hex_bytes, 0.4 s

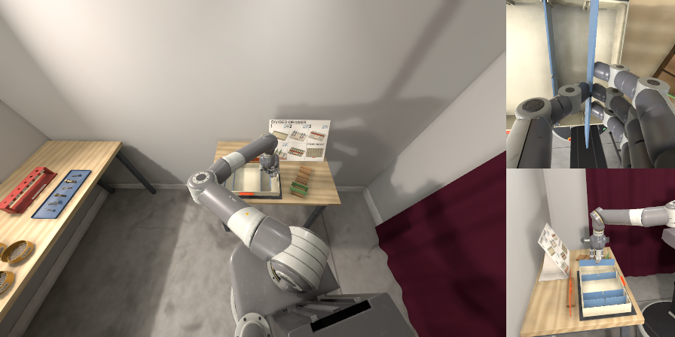R 110 864 642, 13 99 6, 99 -13 -3, 0, tips 0 -12 175, 30 9 177, 0 9 178, -30 9 177. Base. Camera 978, 0 79 61, 100 0 0

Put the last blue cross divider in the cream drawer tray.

7FA7F58567FD7E87E9FFF800800800800800800800800800800800800800800800
